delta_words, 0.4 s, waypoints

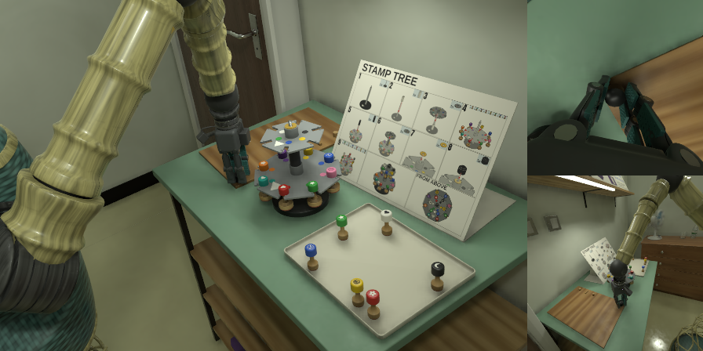R -184 749 1195, 0 100 0, 21 0 98, 28. Base. Camera 779, -8 54 84, 99 15 0

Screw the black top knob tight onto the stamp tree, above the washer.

R right 1 up 26 near 1 cw 1 close 28 B500500500
